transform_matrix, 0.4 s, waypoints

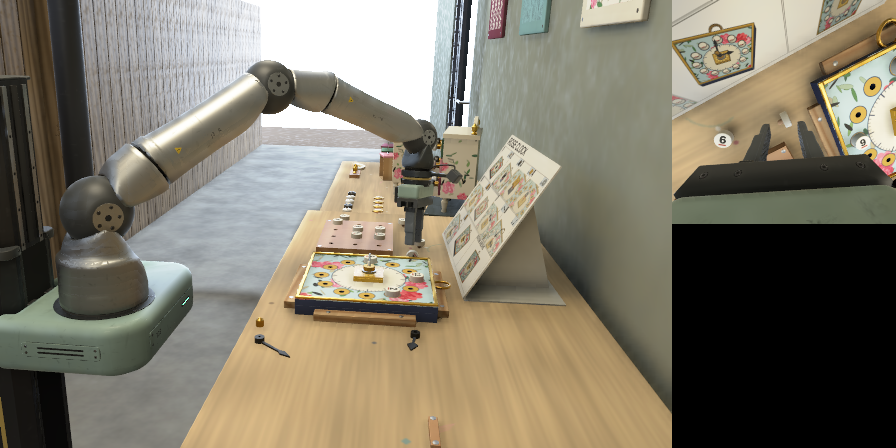R 581 366 53, 0 -14 -99, -36 -92 13, 38. Base. Camera 519 -937 453, -8 96 -28, 100 9 3
matrix: 0.933 -0.359 -0.004 0.581 -0.356 -0.924 -0.139 0.366 0.046 0.131 -0.990 0.053; gripper: 0.038
base: 0.000 0.000 0.000

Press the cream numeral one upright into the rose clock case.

matrix: 0.956 0.294 -0.003 0.580 0.294 -0.955 0.047 0.357 0.010 -0.045 -0.999 0.053
